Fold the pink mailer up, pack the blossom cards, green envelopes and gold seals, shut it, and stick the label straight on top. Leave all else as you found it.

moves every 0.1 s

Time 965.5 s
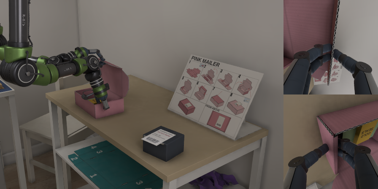C520 R456654631507586551448460575006t500488644i512510646m488513646e391587549 L452608663577534553528406519000t500510644i512495646m488495647e324587657

Rt500498500i500502500m500502500 Lt500502500i500498500m500498500
Rt500497500i500503500m500503500 Lt500502500i500497500m500497500
Rt500496500i500504500m500504500 Lt500503500i500496500m500496500
Rt500489500i500512500m500510500 Lt500514500i500486500m500485500
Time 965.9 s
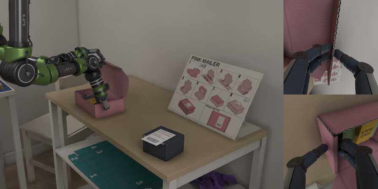C520 R456654631507586551448459575013t500485645i512513647m488516647e391587549 L452608663577534553528406519005t500513645i512492646m488492647e325587657

Rt500491501m500508500 Lt500518500i500485500m500484500
hold
Rt500497501 Lt500504501
R499498498 L499499500500500501500t500497501
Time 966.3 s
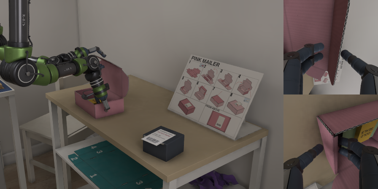C520 R456654631507586551448459575030t500476646i512523647m488524647e391587549 L452608663577534553528406519035t500530645i512478646m488477647e325587657

R498488493t500499500 L499496500498500503500
R497477486 L496492498496500506500
R497469482 L488488492
R498468481500499500500 L480486486498500503500
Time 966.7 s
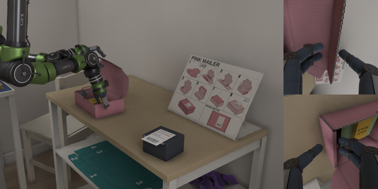C520 R456648628507586551448459575032t500475646i512524647m488524647e388586546 L451606662576540552533408523032t500526646i512477646m488476647e323587658

R506472483501492498500 L474486483
R517475486502483496500 L473486485499500501500
R527476486503473494500 L473490499494500503500
R534473486504468492500 L472494516487500506500
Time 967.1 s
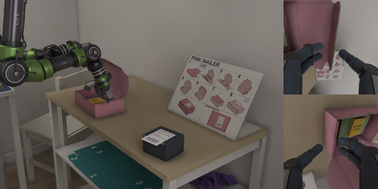C520 R461638622500584554434460563032t500475646i512524647m488524647e384585547 L442601657575543551535410525032t500525646i512477646m488476647e317585663

R538471486504465490500 L467497531480501509500
R539469489504464489500 L461498539475501511500
R538471498504464490500 L459497542474501511500
R536473508504465490500 L461497542474500511500
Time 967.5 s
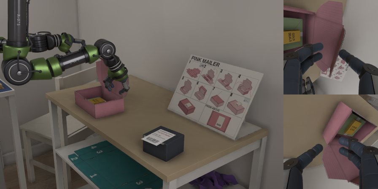C520 R474627619485582555409466526032t500475646i512524647m488524647e389587556 L429601670568564535546425548032t500525646i512477646m488476647e299579662

R530478515504470492500 L469497537478499510500
R523483517503475493500 L479498532482499509500
R517487518502479494500 L486499530485500508500
R514489519502481495500 L489500531485500508500
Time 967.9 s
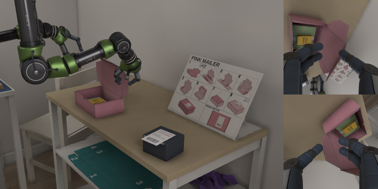C520 R483621625474582552404475492032t500475646i512524647m488524647e403588562 L419601682559579517553446565032t500525646i512477646m488476647e293576642

R513490518502483496500 L492501535484500508500
R512491516502485496500 L495503538482500509500
R510492514502487496500 L499505541481501510500
R506495509 L510512541477501511500
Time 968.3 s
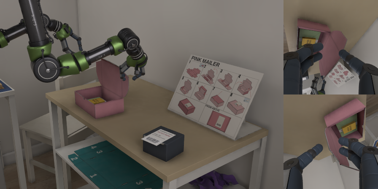C520 R488617631468582548406480473032t500475646i512524647m488524647e412587566 L417603695551586500557467575032t500525646i512477646m488476647e312582632

R502497504501496499500 L523519539473502511500
L536526530471502511500
L542528519471502510500
L539526510476502509500
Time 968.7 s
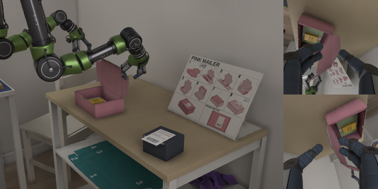C520 R489617632467582547407481469032t500475646i512524647m488524647e413587567 L428612706539586468561502579032t500525646i512477646m488476647e337588651

L531519505482501507500
L518511502490500505500
L507504500496500502500
hold
